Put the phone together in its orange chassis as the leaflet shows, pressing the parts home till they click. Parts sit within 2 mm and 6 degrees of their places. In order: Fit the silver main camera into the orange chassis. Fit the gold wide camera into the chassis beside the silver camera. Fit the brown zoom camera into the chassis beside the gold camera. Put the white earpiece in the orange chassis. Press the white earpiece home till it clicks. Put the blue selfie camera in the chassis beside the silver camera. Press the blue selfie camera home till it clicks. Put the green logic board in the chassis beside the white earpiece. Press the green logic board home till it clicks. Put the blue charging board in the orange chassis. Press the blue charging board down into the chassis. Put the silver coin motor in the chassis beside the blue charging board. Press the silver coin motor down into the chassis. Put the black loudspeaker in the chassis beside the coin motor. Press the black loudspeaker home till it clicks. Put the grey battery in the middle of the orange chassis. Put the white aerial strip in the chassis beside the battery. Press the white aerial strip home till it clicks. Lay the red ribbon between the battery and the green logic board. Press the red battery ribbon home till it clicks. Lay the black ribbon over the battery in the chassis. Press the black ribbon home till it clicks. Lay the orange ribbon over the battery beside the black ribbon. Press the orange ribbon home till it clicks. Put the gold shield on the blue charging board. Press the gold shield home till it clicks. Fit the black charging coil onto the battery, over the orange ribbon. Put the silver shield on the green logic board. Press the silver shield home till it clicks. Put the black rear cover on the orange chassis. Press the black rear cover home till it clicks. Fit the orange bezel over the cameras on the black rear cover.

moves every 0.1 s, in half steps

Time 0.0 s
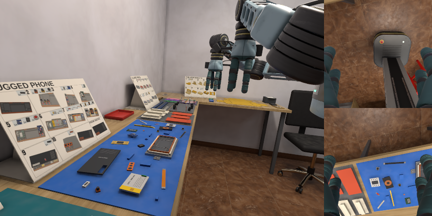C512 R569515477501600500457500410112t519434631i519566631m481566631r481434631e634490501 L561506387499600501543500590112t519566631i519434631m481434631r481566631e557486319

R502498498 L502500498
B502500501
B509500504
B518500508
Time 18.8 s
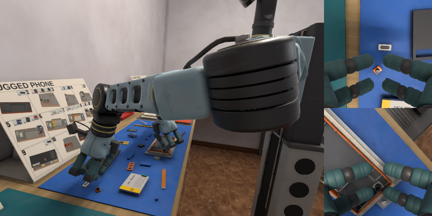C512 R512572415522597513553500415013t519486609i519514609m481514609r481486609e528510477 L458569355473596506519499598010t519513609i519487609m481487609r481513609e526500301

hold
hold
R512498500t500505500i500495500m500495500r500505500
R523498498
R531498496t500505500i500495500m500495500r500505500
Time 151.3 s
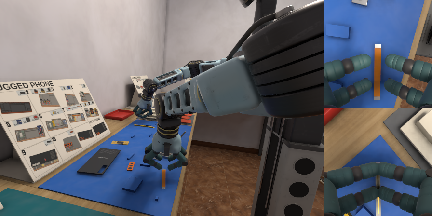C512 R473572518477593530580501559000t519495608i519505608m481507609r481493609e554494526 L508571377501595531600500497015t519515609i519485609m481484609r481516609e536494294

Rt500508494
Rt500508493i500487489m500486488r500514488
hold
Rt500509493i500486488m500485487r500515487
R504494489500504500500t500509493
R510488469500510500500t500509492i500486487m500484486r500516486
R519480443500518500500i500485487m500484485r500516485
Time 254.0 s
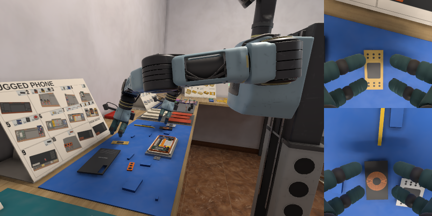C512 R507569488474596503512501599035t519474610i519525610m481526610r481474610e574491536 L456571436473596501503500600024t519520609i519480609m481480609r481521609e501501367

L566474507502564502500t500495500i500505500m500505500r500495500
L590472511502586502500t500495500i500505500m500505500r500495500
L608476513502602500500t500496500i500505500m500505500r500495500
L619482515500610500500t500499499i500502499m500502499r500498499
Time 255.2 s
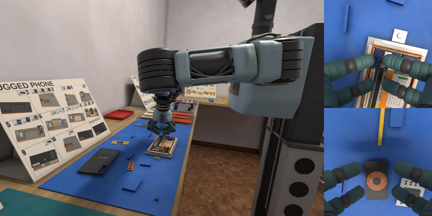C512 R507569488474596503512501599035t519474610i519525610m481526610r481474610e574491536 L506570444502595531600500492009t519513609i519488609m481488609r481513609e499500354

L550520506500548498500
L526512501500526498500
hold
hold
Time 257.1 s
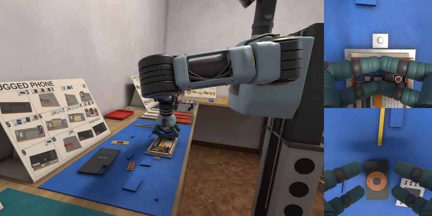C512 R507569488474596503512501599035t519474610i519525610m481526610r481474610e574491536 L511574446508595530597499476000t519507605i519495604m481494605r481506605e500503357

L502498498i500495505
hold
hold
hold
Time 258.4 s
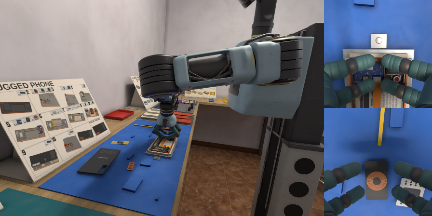C512 R507569488474596503512501599035t519474610i519525610m481526610r481474610e574491536 L512574446508595530597499476007t519512609i519489609m481488609r481512609e500503357

L500496498
L500494498
L500490498
L499490485
L492490466
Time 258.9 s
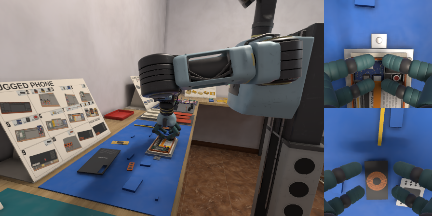C512 R507569488474596503512501599035t519474610i519525610m481526610r481474610e574491536 L512573446508595530597499476008t519512609i519488609m481488609r481512609e500502356

L488494449
L485498438e500488445
L488502447e501490451
L493502464e502494470
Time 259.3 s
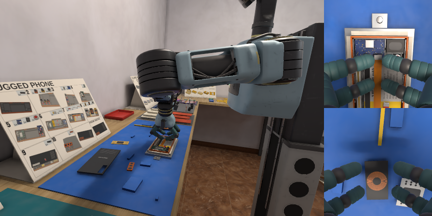C512 R507569488474596503512501599035t519474610i519525610m481526610r481474610e574491536 L510573439508595530597500476008t519512609i519488609m481488609r481512609e500501348

Le501496486
hold
hold
hold
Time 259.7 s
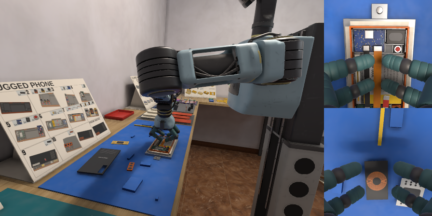C512 R507569488474596503512501599035t519474610i519525610m481526610r481474610e574491536 L509573436508595530597499476008t519512609i519488609m481488609r481512609e500500347

L500498498t500495500i500505500m500505500r500495500
L500496500
Lt500495500m500505500r500495500
L500498500t500495500i500505500m500505500r500495500
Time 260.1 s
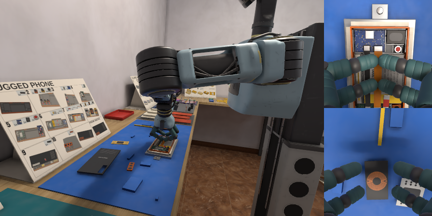C512 R507569488474596503512500599035t519474610i519525610m481526610r481474610e574491536 L509573436508595530597499476000t519507609i519493609m481492609r481507609e500500347

L500502498t500497498i500505497m500505497r500495497
L502504498t500493494i500511491m500512491r500489491
L502510498t500488489i500517483m500518483r500483483
L502516498t500488489i500518483m500518482r500482482
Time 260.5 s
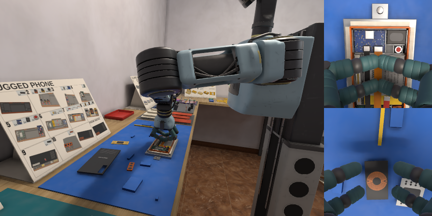C512 R507569488474596503512500599035t519474610i519525610m481526610r481474610e574491536 L509574436508595530597499476000t519505607i519495607m481495608r481505608e500500347

Lr500482483
Lt500489491m500517483r500483484
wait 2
L501500496
L501496496
L501490496
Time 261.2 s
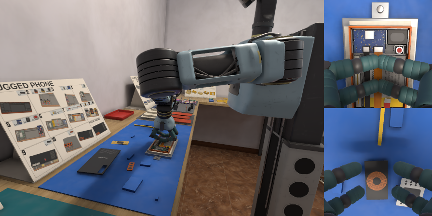C512 R507569488474596503512501599035t519474610i519525610m481526610r481474610e574491536 L509575436508595530597499476000t519505607i519495607m481496608r481505608e500501347

L498482498502498500500i500517485m500516484
L488474500500482500500t500495494i500510490m500509490r500490490
L469470500500462500500t500508500i500495498m500495498r500505498
L443466501500436500500t500516501i500484501m500484501r500516501
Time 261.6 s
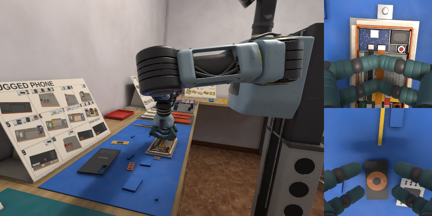C512 R507569488474596503512500599035t519474610i519525610m481526610r481474610e574491536 L508572436507595530598499480000t519505607i519495607m481495608r481505607e500499346

L420468501498416500500t500515502i500483502m500484502r500517502
L400472501498400500500t500511502
L388478501498390500500m500493501
L380484499498386502500
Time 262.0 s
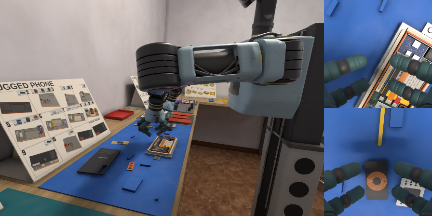C512 R507569488474596503512500599035t519474610i519525610m481526610r481474610e574491536 L495568436494595529597499524025t519521609i519480609m481480609r481521609e500498347

L378490499498382502500
L378498499498382502500
L380504499498382500500
L386510500500388500500
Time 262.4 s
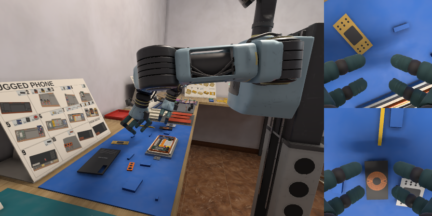C512 R507569488474596503512500599035t519474610i519525610m481526610r481474610e574491536 L473566436478596517558499582028t519522609i519478609m481478609r481522609e499498354

L396516498500398500500
L415520498500412502500
L433522499500428502500
L458516498500452502500
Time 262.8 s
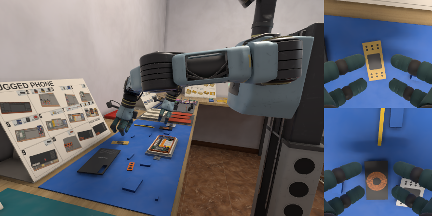C512 R507569488474596503512500599035t519474610i519525610m481526610r481474610e574491536 L458569436474596504511499599028t519522609i519478609m481478609r481522609e500501364

hold
hold
hold
hold
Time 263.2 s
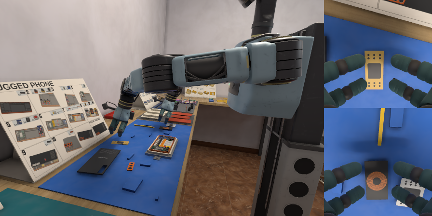C512 R507569488474596503512500599035t519474610i519525610m481526610r481474610e574491536 L455571435473596501500499600028t519522609i519478609m481478609r481522609e501502367

hold
L499516494
L498532489500500502500
L496542489
L498542491
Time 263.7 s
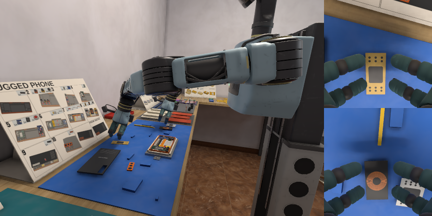C512 R507569488474596503512501599035t519474610i519525610m481526610r481474610e574491536 L455574435472596500499499600028t519522609i519478609m481478609r481522609e501503367

L499534494
L501524496t500495500i500505500m500505500r500495500
L503514496500500500500
Lt500495500m500505500
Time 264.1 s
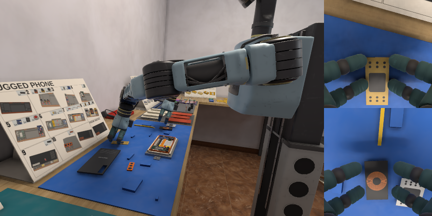C512 R507569488474596503512501599035t519474610i519525610m481526610r481474610e574491536 L455579434472596500499500600022t519519609i519481609m481481609r481519609e502505368

L502504498t500499500i500501500m500501500r500499500
L502506498t500498498i500503498m500504498r500496498
Lt500496497i500507496m500508496r500492496
Lt500494496i500509494m500511494r500490494
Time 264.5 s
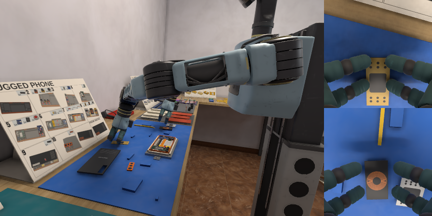C512 R507569488474596503512501599035t519474610i519525610m481526610r481474610e574491536 L455579434472596500499500600015t519516608i519484607m481481609r481518608e502506368

Li500507496
L502504498t500498499
L502498498i500500501m500510495r500491495
L502490498t500504504i500494506m500504501r500497501
L502480498r500496501
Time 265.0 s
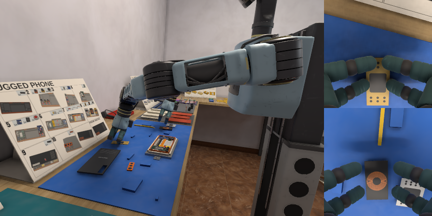C512 R507569488474596503512501599035t519474610i519525610m481526610r481474610e574491536 L455579434473596500499500600006t519512606i519490605m481482609r481519609e502506368

L502470498t500503503m500505500r500495500
L503464496
L503464496m500505498r500494498
L503472496i500499500m500506497
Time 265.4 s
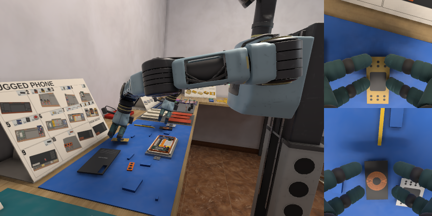C512 R507569488474596503512501599035t519474610i519525610m481526610r481474610e574491536 L455574434472596500499500600014t519515609i519485609m481482611r481518611e501503367

Lr500493497
Lm500507496r500493496
hold
L500498498m500508495r500492495
hold
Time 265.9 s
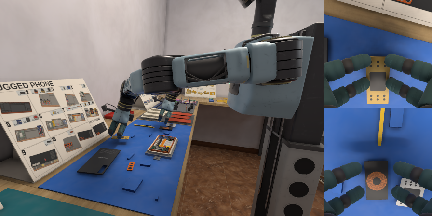C512 R507569488474596503512501599035t519474610i519525610m481526610r481474610e574491536 L455572434472596500499500600015t519515609i519484609m481482611r481518611e501502366

L504498499m500509494r500491494
L516490501500502500500
L534480504500504500500m500510493r500490493
L559474509500508500500r500490493
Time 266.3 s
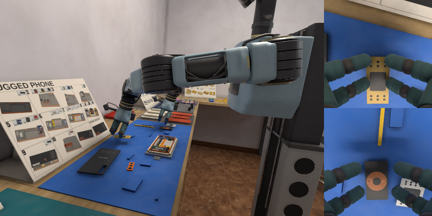C512 R507569488474596503512501599035t519474610i519525610m481526610r481474610e574491536 L458571435472596500501500600015t519515609i519484609m481482611r481518611e501502366

L581472514500512500500m500510492r500490492
L600478519500514500500m500511492r500489491e496484491
L612482522500514500500m500511492e497482495
L618488523498516498500m500512491r500488491e499488506
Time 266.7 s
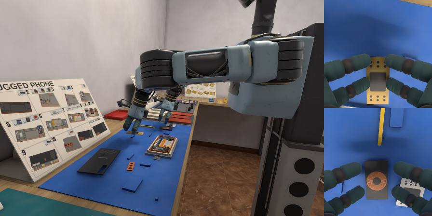C512 R507569488474596503512501599035t519474610i519525610m481526610r481474610e574491536 L472567438471596503508500600015t519515609i519484609m481482611r481518610e500499363

L620494521498516498500r500488491
L622500524498516498500
L622504522500516498500m500513490r500487490
L616510520500516498500
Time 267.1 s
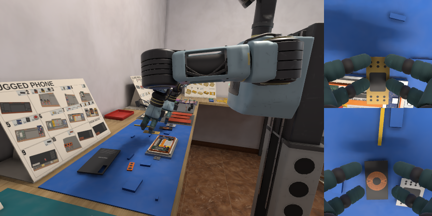C512 R507569488474596503512501599035t519474610i519525610m481526610r481474610e574491536 L491567442472596505516500599015t519515609i519484609m481482610r481518610e500498365

L606514519500514498500m500514490r500486490
L589520515500512500500
L571522512500510500500m500515489r500486489
L548516507r500485489
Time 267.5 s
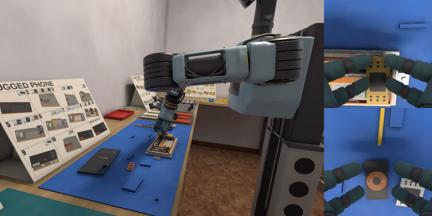C512 R507569488474596503512501599035t519474610i519525610m481526610r481474610e574491536 L504570445472596506523500597015t519515609i519484609m481482610r481518610e501500369

Lm500516488
Lr500484488
hold
L502500498m500517487
Lr500483488
Lm500518486r500483487
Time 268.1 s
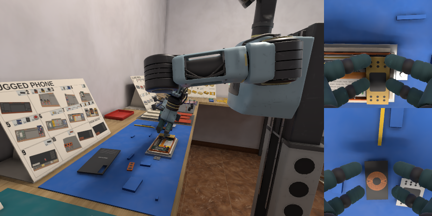C512 R507569488474596503512501599035t519474610i519525610m481526610r481474610e574491536 L506571446473596507524500597015t519515609i519484609m481482610r481518610e501501370

L500502498r500482487
L500506498
L500510498m500519485r500482486
L500510498r500481486
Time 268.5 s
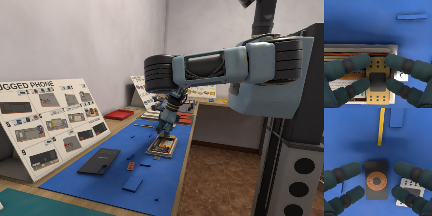C512 R507569488474596503512501599035t519474610i519525610m481526610r481474610e574491536 L506572446473596507524500597015t519515609i519484609m481482610r481518610e502502371

L501508496
Lm500520484r500481485
L501502496500500500500r500480485
L500500498m500521483r500480484
hold
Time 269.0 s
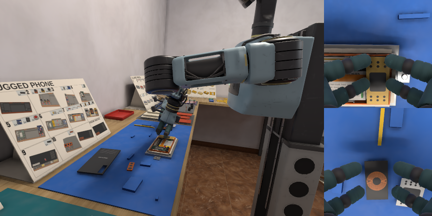C512 R507569488474596503512501599035t519474610i519525610m481526610r481474610e574491536 L506573446473596507524500597015t519515609i519484609m481482610r481518610e502502370

Lr500479484
Lm500522482r500479483
hold
Lt500507500i500494500m500517483r500483484
Lt500512501i500489501m500513487r500488488
L501500496t500510502i500490502m500511488r500489489
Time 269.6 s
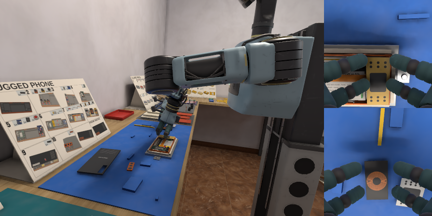C512 R507569488474596503512501599035t519474610i519525610m481526610r481474610e574491536 L506573446473596507524500597029t519523610i519478610m481482609r481519609e502502371

Lm500510489r500490490
Lt500502501m500508492r500491492
Lm500507494r500492493
Li500499500m500506496r500493494
